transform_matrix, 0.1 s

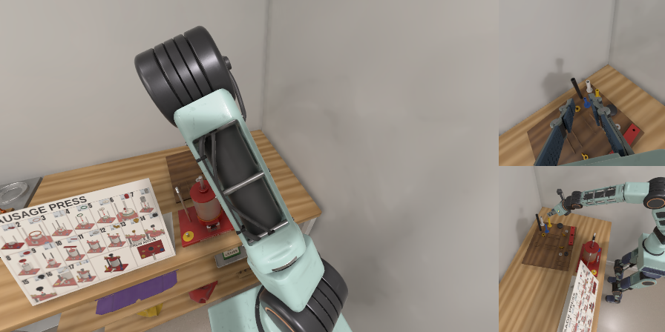R 744 -29 279, 64 -28 -72, -39 -92 1, 34. Base. Camera -4 106 710, 67 -25 -70, -36 -93 0
matrix: 0.665 -0.391 0.636 0.744 -0.276 -0.920 -0.277 -0.029 0.694 0.009 -0.720 0.279; gripper: 0.034
base: 0.000 0.000 0.000

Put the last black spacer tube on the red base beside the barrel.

matrix: 0.693 -0.242 0.679 0.794 -0.172 -0.970 -0.171 -0.040 0.700 0.002 -0.714 0.262
